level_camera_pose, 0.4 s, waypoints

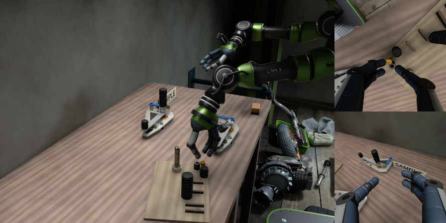R 169 384 1323, -81 57 -12, -15 0 99, 49, tips 0 -34 145, 12 33 146, -12 33 146. L 111 521 846, 0 100 0, -83 0 -56, 20, tips 0 19 145, 12 -18 147, -12 -18 146. Base. Camera 596, 0 41 91, 100 0 0
R542596581419557488485500599049t500500500i500500500m500500500 L528630461500600500417500444020t500500500i500500500m500500500 B500500500

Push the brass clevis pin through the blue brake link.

R542596581419557487485500599050t500499500 L528638461500600500417500444020m500501500
